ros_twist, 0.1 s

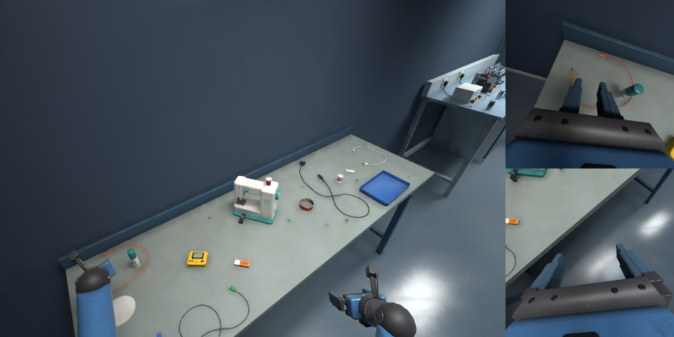R 488 -277 149, 63 7 -78, 11 -99 0, 94. L 558 537 120, 53 50 -69, 70 -71 3, 30. Base. Camera 117 3 896, 80 2 -60, 3 -100 0

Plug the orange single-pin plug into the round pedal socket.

right_twist: {linear: {x: 0.000, y: 0.000, z: 0.000}, angular: {x: 0.00, y: 0.00, z: 0.00}}
right_gripper: {position: 0.094}
left_twist: {linear: {x: 0.001, y: 0.163, z: -0.103}, angular: {x: 0.41, y: -0.31, z: 0.39}}
left_gripper: {position: 0.030}
cmd_vel: {linear: {x: 0.000, y: 0.000}, angular: {z: 0.00}}
